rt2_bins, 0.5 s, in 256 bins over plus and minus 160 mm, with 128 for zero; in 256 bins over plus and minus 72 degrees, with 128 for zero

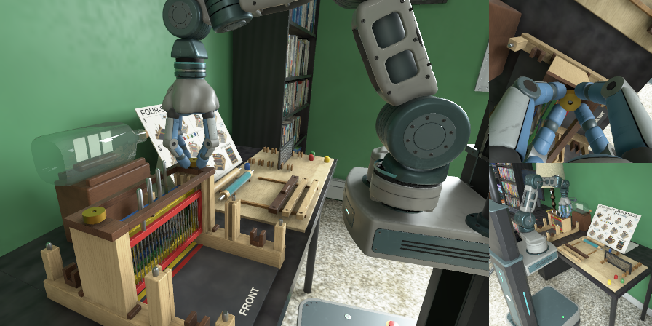R 504 165 202, 0 1 -100, -91 41 0, 23, tips 0 -21 158, 21 0 158, 0 21 159, -22 0 158. Base. Camera 268 679 388, 23 -92 -33, -97 -25 2

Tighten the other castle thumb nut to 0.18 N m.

0 128 128 128 128 128 118 248 128 146 117 100 128 110 128 99 109 155 128 110 128 128 128
